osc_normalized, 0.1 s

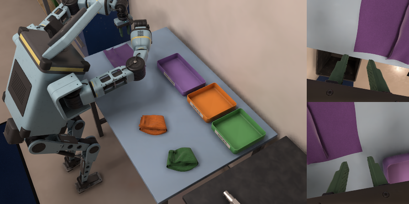R 598 -45 919, 1 0 -100, 100 -9 1, 38. L 618 200 915, 0 0 -100, -100 8 0, 38. Base. Camera -148 -1304 2167, 35 55 -76, 82 -57 -3

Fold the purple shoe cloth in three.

[0.001, 0.003, -0.040, 0.000, 0.000, 0.000, 0.30, 0.000, -0.003, -0.040, 0.000, 0.005, -0.001, 0.30, 0.000, 0.000, 0.000]
